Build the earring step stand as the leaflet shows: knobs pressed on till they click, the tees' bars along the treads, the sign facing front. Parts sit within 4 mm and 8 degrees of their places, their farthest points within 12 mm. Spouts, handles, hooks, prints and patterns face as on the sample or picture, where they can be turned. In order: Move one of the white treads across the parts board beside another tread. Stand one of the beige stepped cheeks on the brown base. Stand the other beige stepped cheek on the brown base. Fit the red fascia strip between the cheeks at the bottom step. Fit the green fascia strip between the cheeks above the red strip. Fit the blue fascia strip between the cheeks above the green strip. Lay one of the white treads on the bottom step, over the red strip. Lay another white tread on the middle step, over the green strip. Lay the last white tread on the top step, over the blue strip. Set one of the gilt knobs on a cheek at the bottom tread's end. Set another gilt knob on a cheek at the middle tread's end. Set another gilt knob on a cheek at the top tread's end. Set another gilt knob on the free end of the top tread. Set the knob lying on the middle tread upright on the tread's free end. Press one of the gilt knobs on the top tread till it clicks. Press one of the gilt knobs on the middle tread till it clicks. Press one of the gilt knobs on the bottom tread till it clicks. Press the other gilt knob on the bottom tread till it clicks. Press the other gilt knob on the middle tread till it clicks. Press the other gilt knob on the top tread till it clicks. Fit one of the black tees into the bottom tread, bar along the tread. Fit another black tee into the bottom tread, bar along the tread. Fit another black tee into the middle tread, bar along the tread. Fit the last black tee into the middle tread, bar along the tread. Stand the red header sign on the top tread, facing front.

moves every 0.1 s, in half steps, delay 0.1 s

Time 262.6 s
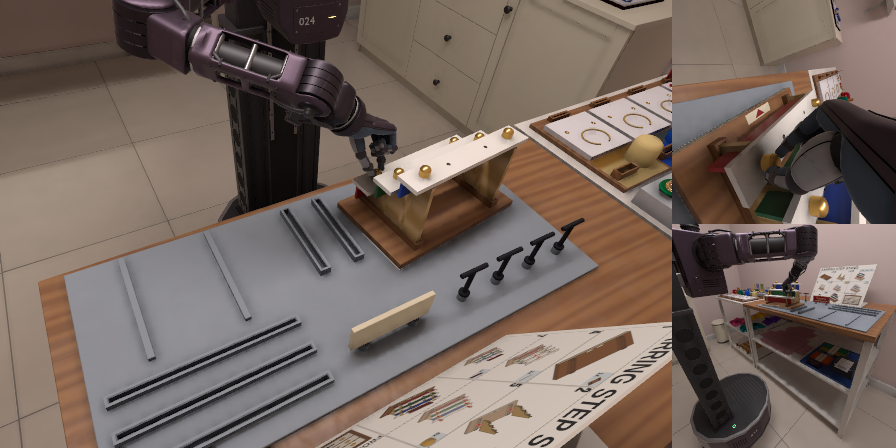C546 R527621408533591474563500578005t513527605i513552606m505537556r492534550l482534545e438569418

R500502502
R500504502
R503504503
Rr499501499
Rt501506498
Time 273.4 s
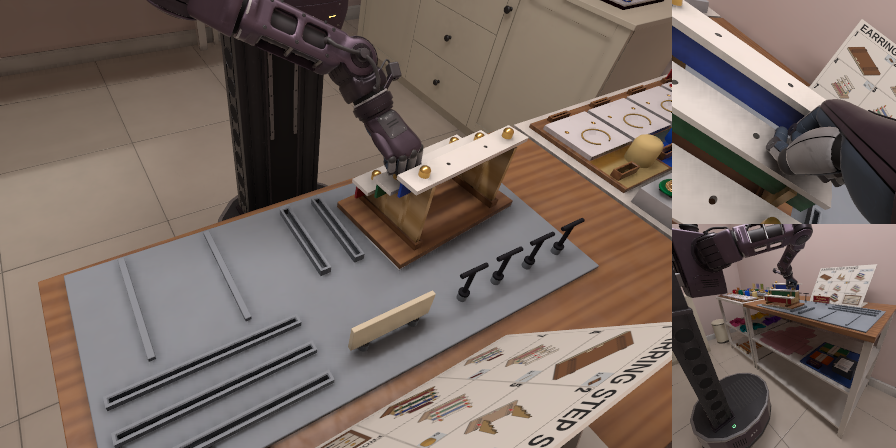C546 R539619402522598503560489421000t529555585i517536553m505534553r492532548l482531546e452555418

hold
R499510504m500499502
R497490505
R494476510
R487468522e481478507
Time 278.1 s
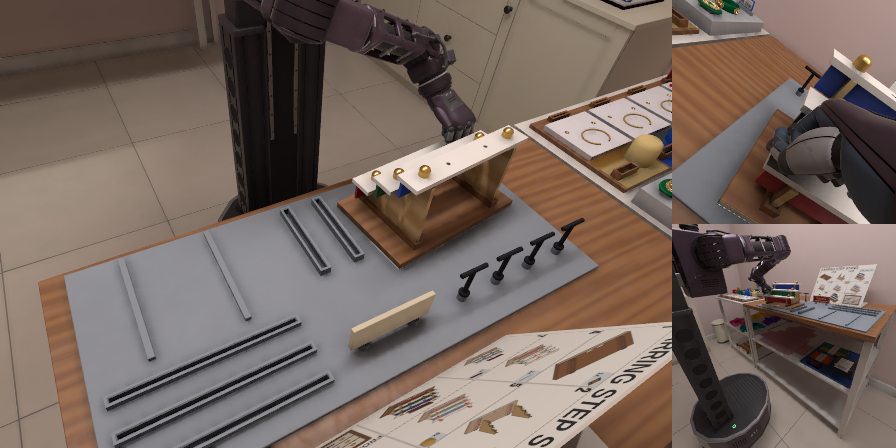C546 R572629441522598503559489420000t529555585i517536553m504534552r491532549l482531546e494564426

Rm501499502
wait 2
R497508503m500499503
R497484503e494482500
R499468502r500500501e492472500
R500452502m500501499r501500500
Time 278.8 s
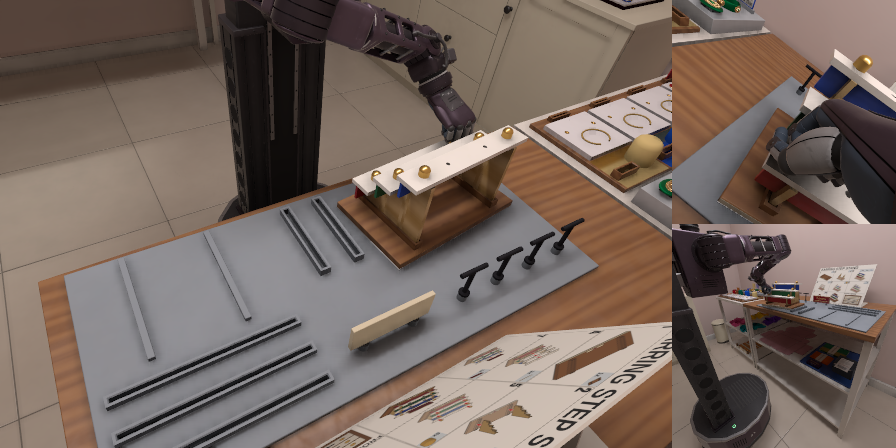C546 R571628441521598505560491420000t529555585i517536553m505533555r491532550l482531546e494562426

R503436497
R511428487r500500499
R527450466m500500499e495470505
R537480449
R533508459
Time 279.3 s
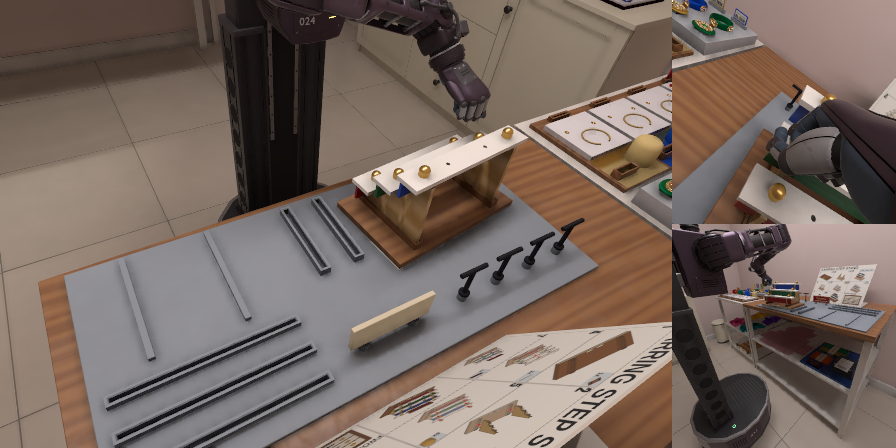C546 R574614438522598505559491420000t529555585i517536553m505534554r492532549l482531546e491553427

R519522477
R506524492
R502522500
R501522504
R501524504
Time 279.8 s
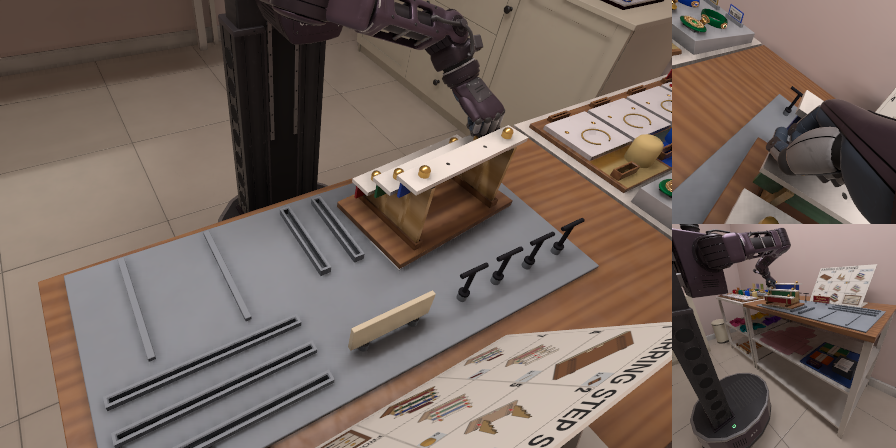C546 R579618431522598505559491420000t529555585i517536553m505534554r492532549l482531546e493557427

R499530504
R499534504m500500501r500500501
R499532504
Rm500499502
hold
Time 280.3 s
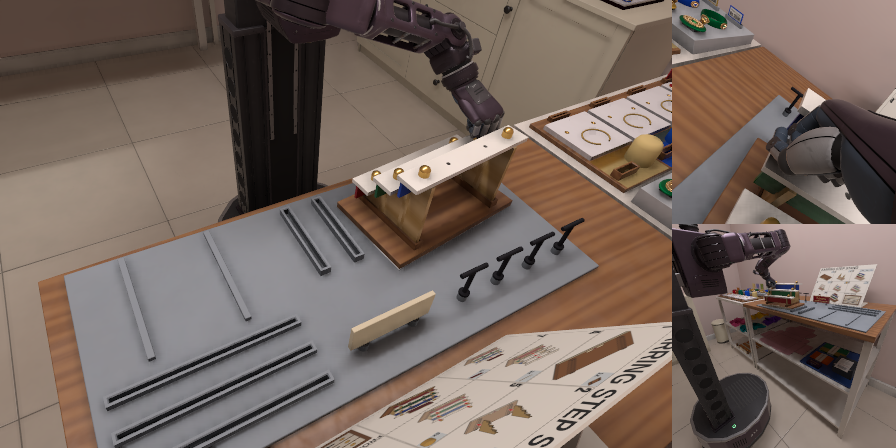C546 R579619431522597503560489420000t529555585i517536553m505534552r492532549l482531546e494558427

hold
R499510504m500499503r500499501e500500500
R499490504e496486501
R501472504r500499501e492480500
R500454502e492474502
R501436498m500500499r500501500e491464504
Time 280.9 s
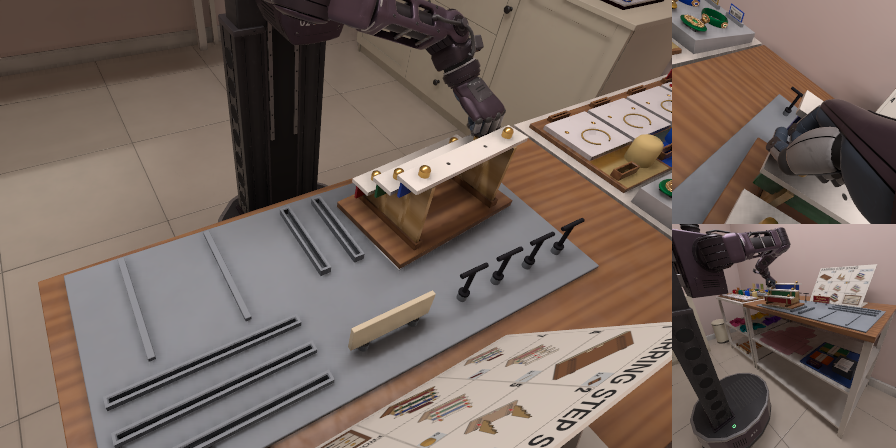C546 R579616431521598505560491420000t529555585i517536553m505533555r492531550l482531546e493556427

R510428489r500501499e494462508
R527448468e506482509
R539482451e518508508
R532508457
R519522477
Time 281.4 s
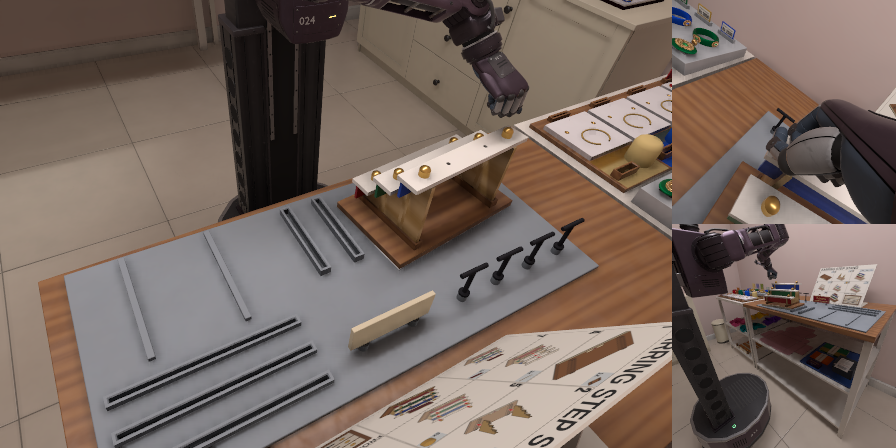C546 R584603425521598505559491420000t529555585i517536553m505533554r492532549l482531546e494550429

R508524492
R502522500
R499522502
R499524504
R499530504m500501500
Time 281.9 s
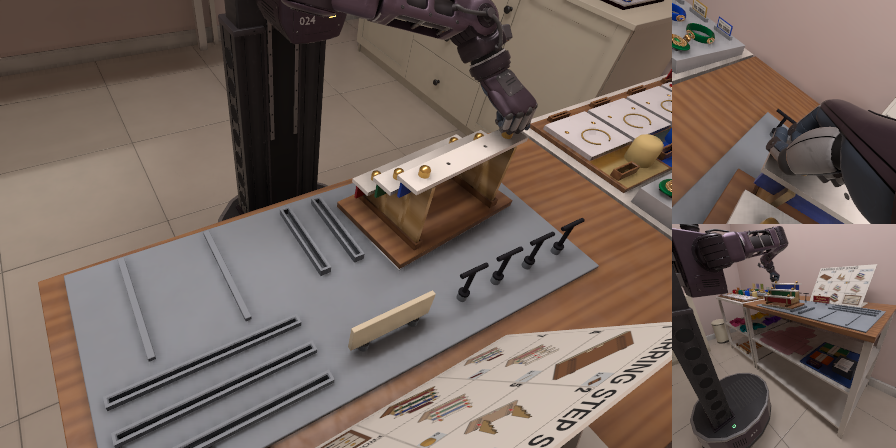C546 R586608421522597505559491420000t529555585i517536553m505533554r492532549l482531546e496555429

R499534504
R501534504
Rr500499501
hold
Rm500499501
R501530506r500499502
R501510506m500499502
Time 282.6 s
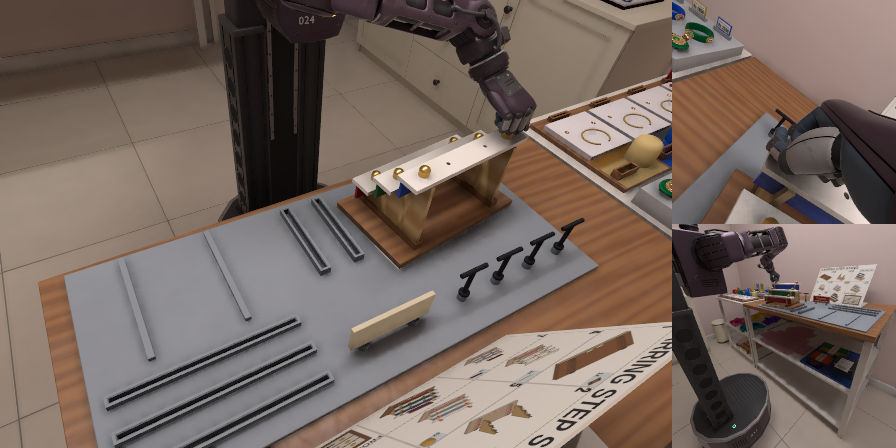C546 R586609421522598503560489420000t529555585i517536553m505534553r492532548l482531546e496555429

R501488506
R501470504e495478503
R499458502
R499458504m500500499r500501499
R499466502
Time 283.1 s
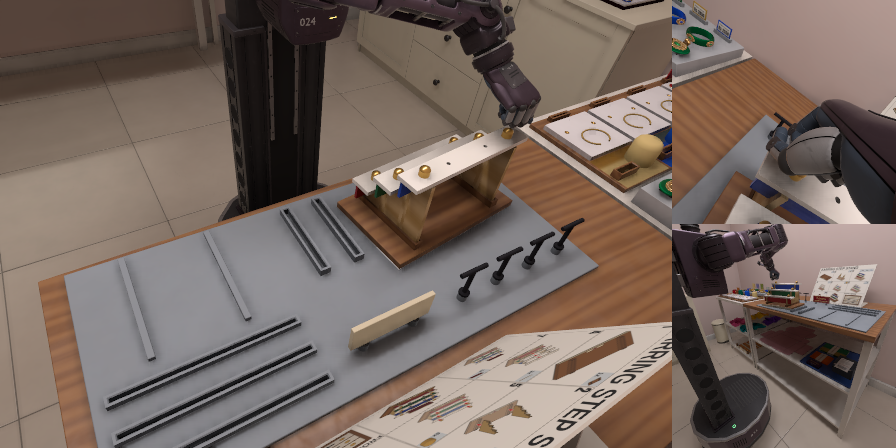C546 R586604421521598505559491420000t529555585i517536553m504533555r492531550l482531546e496552430

R500480502
hold
hold
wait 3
R499502502
hold
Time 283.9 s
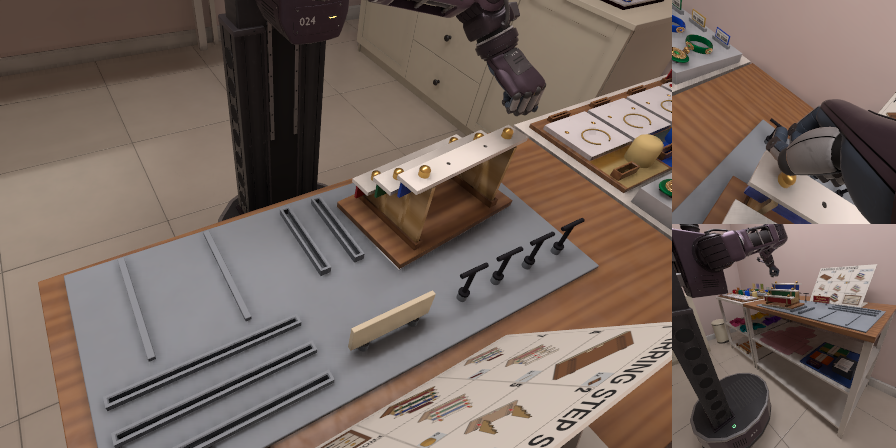C546 R586599421522597505559491420000t529555585i517536553m504533554r492532549l482531546e495550430

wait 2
Rt500499502i500498503
Rt499488511i500495522m500501501
Rt497466519i500510544m501501504r500500501l500500501
Rt489448516i499543547m501502507r500501504l501500501
Rt484449507i497555529l501501503
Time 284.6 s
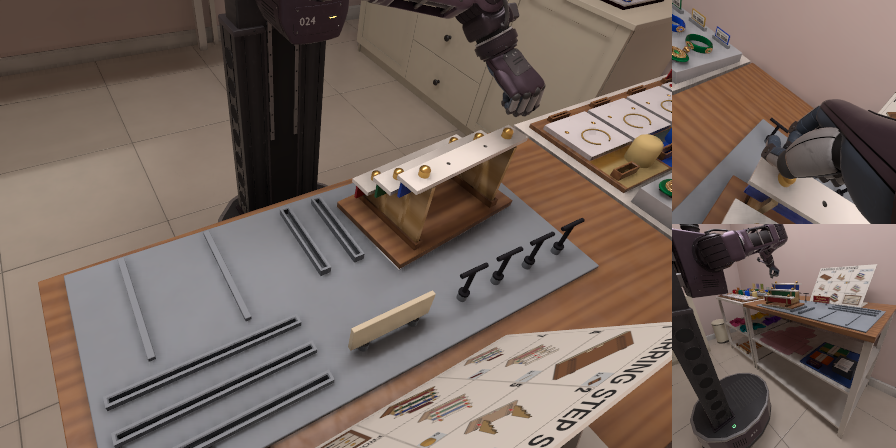C546 R586599421522597505559491420000t530541597i517530576m505534555r492532550l482531546e495550430

Ri497541506m500502504
Rt493483497i497520497m500502503l500501502
Rt497494498m500501502r500500501
Rr500500501
Rl500500501
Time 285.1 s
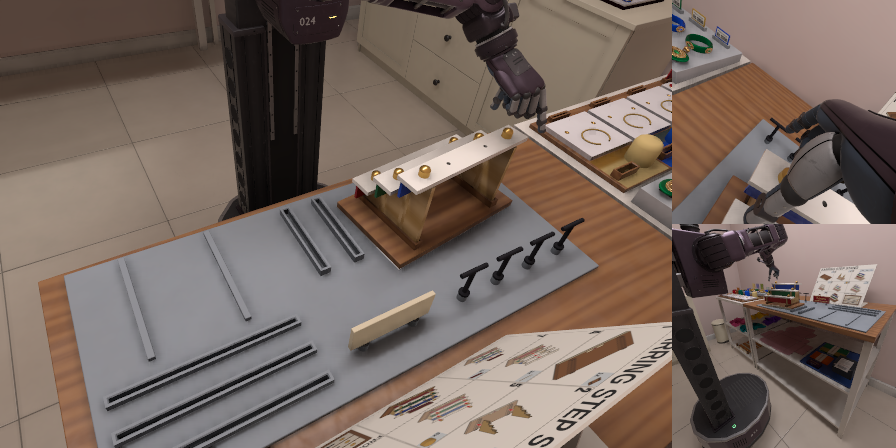C546 R586599421522597505559491420060t513490603i514588604m505537562r492533554l482532549e495550430

Rr500501501
hold
Rr500501501
B502501500
B510506500
B522515500
B534524500
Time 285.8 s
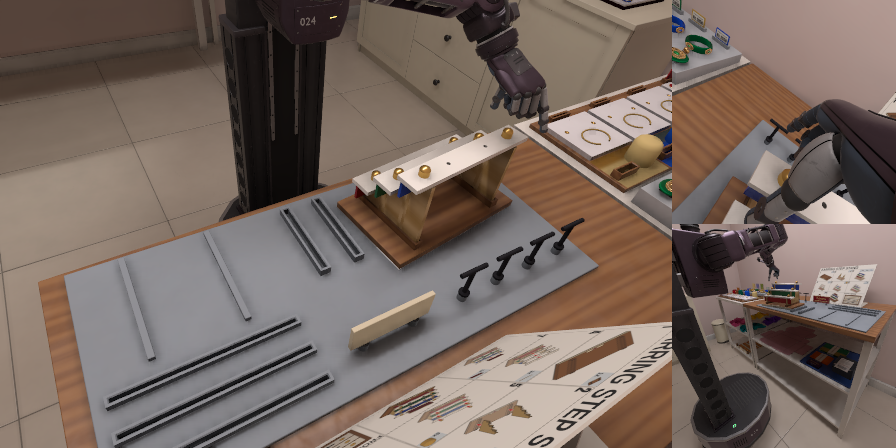C546 R587599421522597505559491420061t513490603i513589604m505537563r492534555l482532550e497550429

B542529500
B544531500
B543529500
B535524500
B524517500
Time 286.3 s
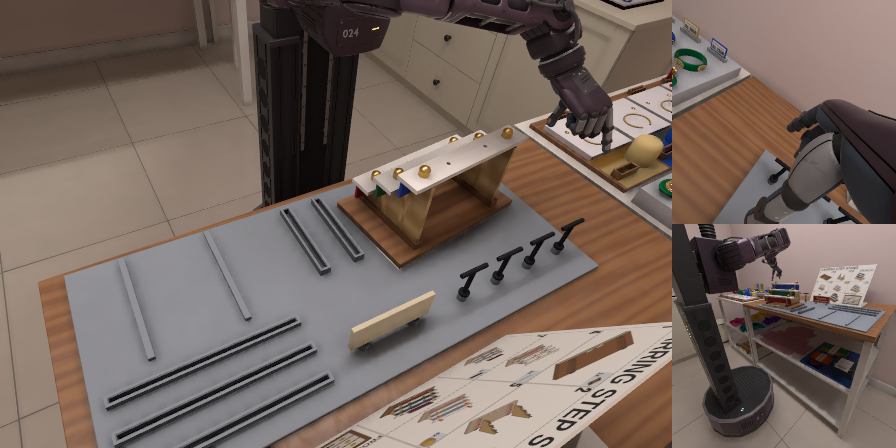C546 R611600410521598505559491420061t513490603i513589604m505537563r492534555l482532550e520550418

B511508500
R493494506
hold
hold
hold
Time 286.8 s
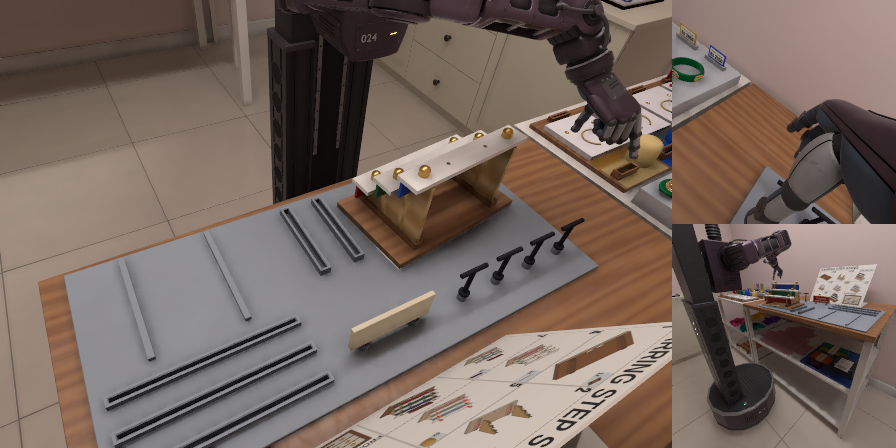C546 R617599407522597505559491420061t513490603i513589604m505537563r492534555l482532550e527550415

hold
hold
hold
hold
hold
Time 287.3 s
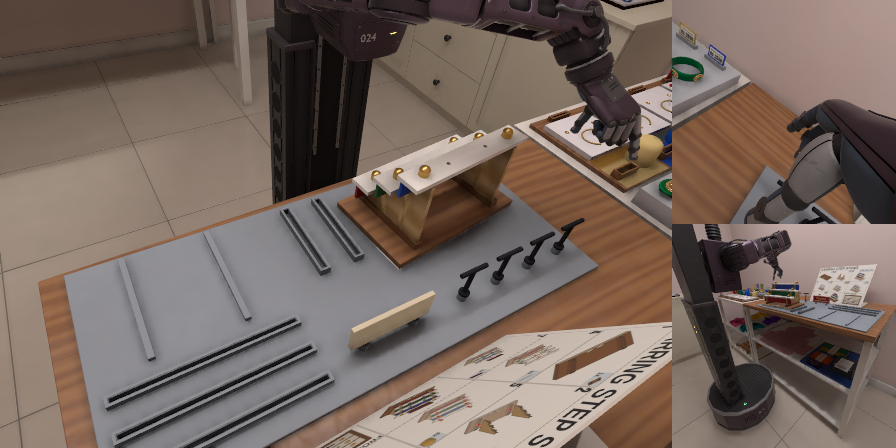C546 R618599407522597505559491420061t513490603i513589604m505537563r492534555l482532550e527550415

hold
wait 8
R485494491498496500500t500503501i499496501
R469488477498492500500t500510502i499490502
R456490466496486501500t500510501
R453494462492478502500i500493500
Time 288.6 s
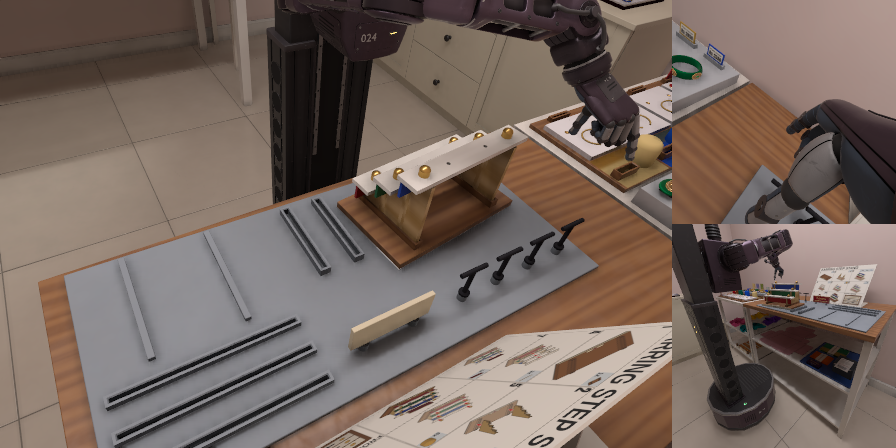C546 R615598404521598505562491422055t513493604i513585605m505537563r492534555l482532550e523550413

R454498464491472504500t500504500i500496500
R456500466489466505500t500504500i500496500m500500499e445504479
R456502464489464505500t500502500i500499500m499500500e446502483
R451502461487464505500m499500500e444512481
R446502458487464505500m500500501e442518482
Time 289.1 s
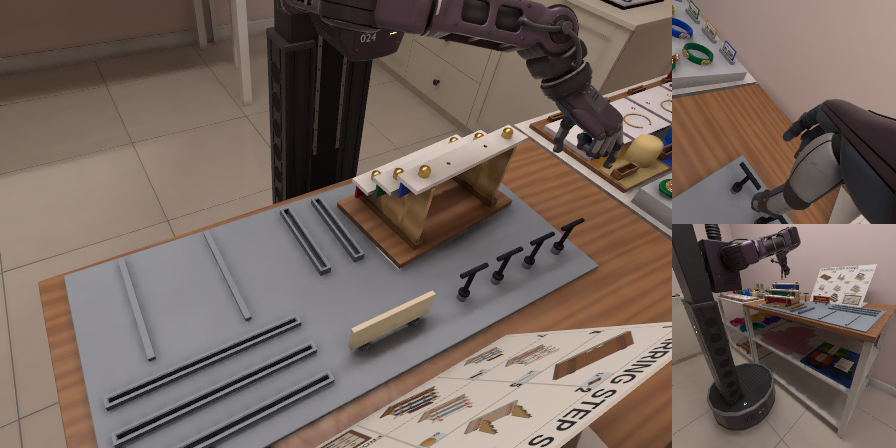C546 R603598393517598502580487442041t513503604i512576605m505537562r492534555l482532550e509550407

R443504455489464505500m501500500e440522484
R440504451488464503500e441526486
R438506452487464505500e446530489
R440508451487464505500e454532491
R443512455487462505500e463534493
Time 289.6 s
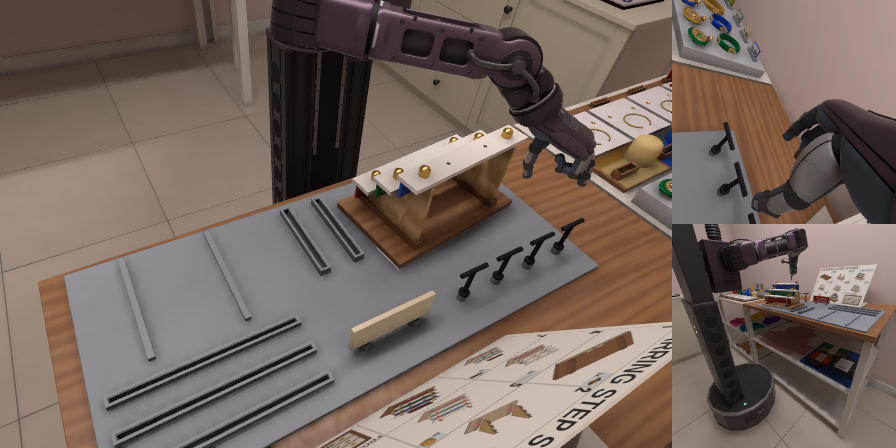C546 R587599380514599496595485472042t513502604i512576605m506537562r492534555l482532550e494557403

R446514458487462505500
R451518463487462505500
R456520466487462505500
R459524467487464505500
R459532467486464503500
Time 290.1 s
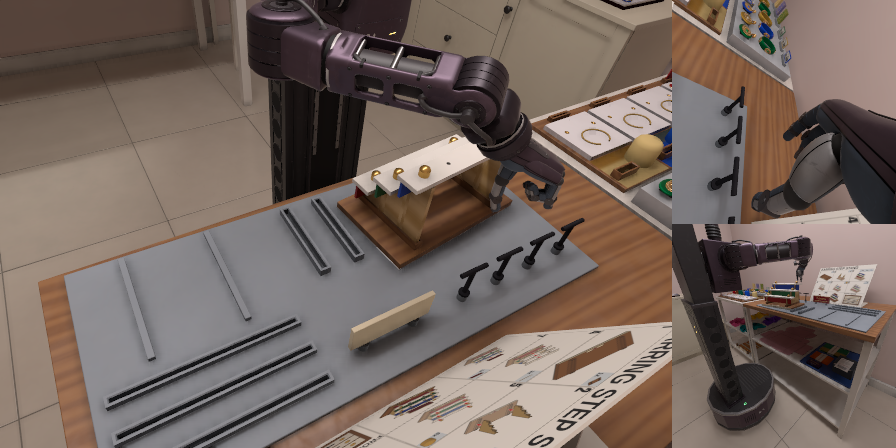C546 R573604369512599489599488506042t513502604i512576605m506537562r492534555l482532550e487566401

R459542467486464503500
R464554472487462505500
R472562478487464505500
R483564488489470505500
R493558496491478504500
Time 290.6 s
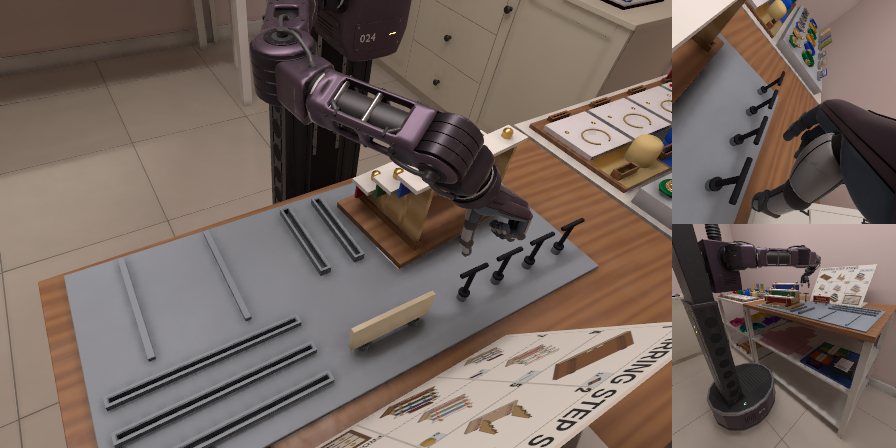C546 R563616360513598482592494539042t513502604i512576605m506537562r492534555l482532550e489575401

R498548500495486503500e515518502
R500538502e509512502
R500520502
hold
hold
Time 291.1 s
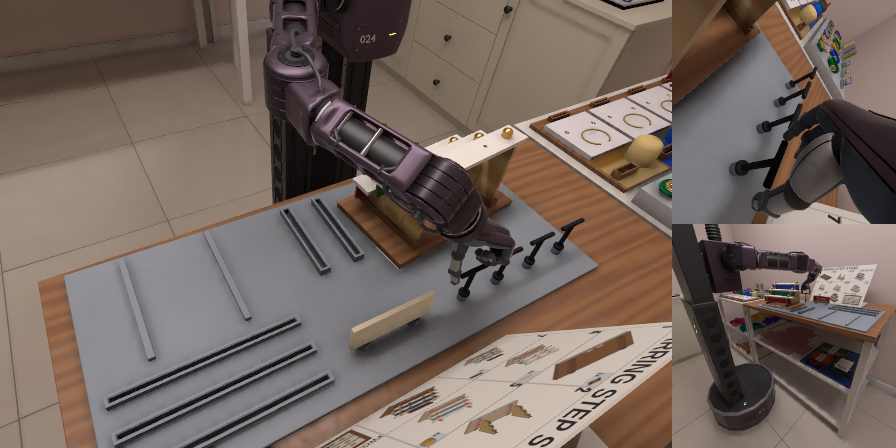C546 R562628359514597480587498549042t513502604i512576605m506537562r492534555l482532550e492580401

hold
hold
hold
R501496504
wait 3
R502500501t500505500i500495500
R503500503500502498500
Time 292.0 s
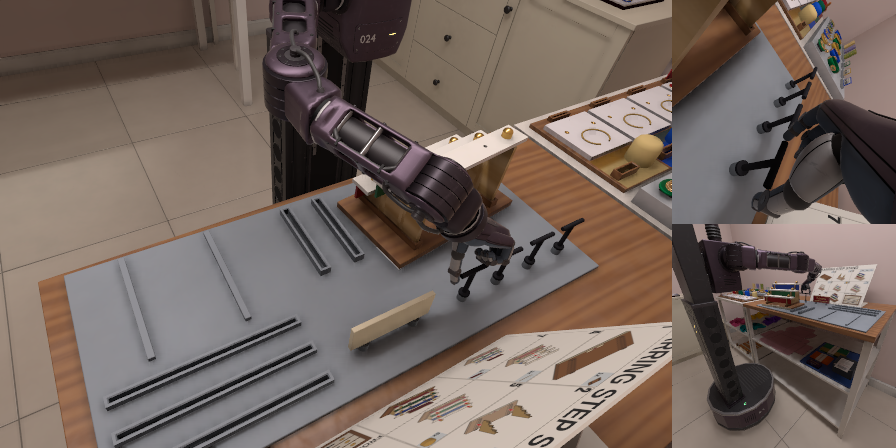C546 R562628359514597480587498549041t513503604i512576605m506537562r492534555l482532550e492580401

R503500503t500505500i500495500
Rt500504500i500495500
Rt500503500i500495500
Rt500499500i500499500
Rt500505500i500494500m500500499r500500499l500501499
R500498502t500512499i501489499m500500497r500500497l501500498
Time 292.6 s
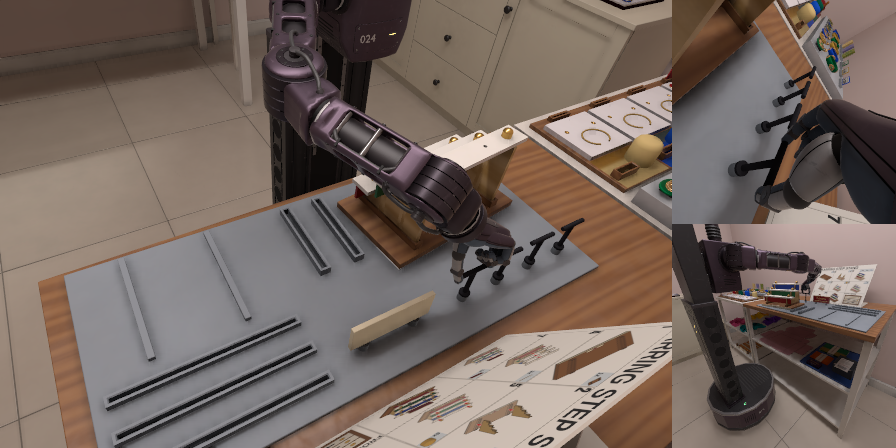C546 R562628359514597480587497549033t513507604i512570605m506537562r492534555l482532550e491580401

R500494502t501516498i502485498l501500498
R500490502m500500497r500500498l501500498
R501484504t501517498i501484498m500500497r500500498l501500498
R501476504r500500498
R500464502m500500497r500500498l500500498
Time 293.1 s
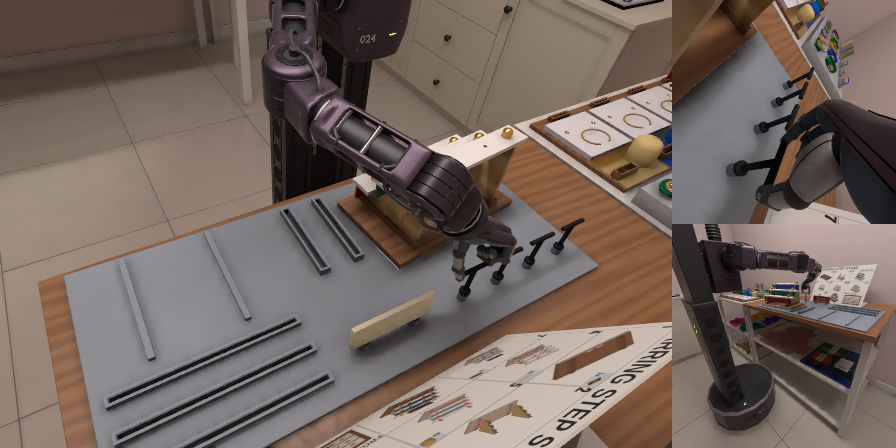C546 R562626359514597480587497548031t513509604i513568605m506537558r492534552l483533547e491580401

R499450504500498500500r500500498l500500498
R498424509
R496402516500496500500m500500498r500500498l500501498
R490392527e479442499
R483394539500496500500
